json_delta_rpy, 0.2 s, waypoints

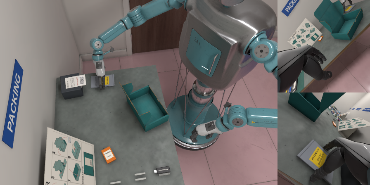R 543 -343 16, 5 -2 -100, 50 86 1, 96, tips 15 -11 123, 21 103 125, 4 107 125. L 384 300 146, 2 4 -100, -87 50 0, 41, tips 15 -19 124, 21 -75 126, 4 -75 125. Base. Camera 864 509 1211, -31 -45 -84, -81 59 -2

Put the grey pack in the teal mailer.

{"right": {"position": {"x": 0.2, "y": -0.5, "z": 0.1}, "rotation": {"roll": 0.1, "pitch": -0.2, "yaw": 0.2}, "thumb": {"thumb_x": 0.0, "thumb_y": 2.6, "thumb_z": 0.5}, "index": {"index_x": 0.0, "index_y": -1.6, "index_z": 0.5}, "middle": {"middle_x": 0.0, "middle_y": -3.2, "middle_z": 0.5}}, "left": {"position": {"x": 0.3, "y": 0.5, "z": 0.0}, "rotation": {"roll": 0.1, "pitch": 0.2, "yaw": 0.1}, "grip": 0.42, "thumb": {"thumb_x": 1.1, "thumb_y": -0.9, "thumb_z": 0.2}, "index": {"index_x": 0.0, "index_y": -0.1, "index_z": 0.0}, "middle": {"middle_x": 0.0, "middle_y": -0.2, "middle_z": 0.0}}, "base": {"forward": -0.1, "left": 0.6, "turn_left": 0.0}}
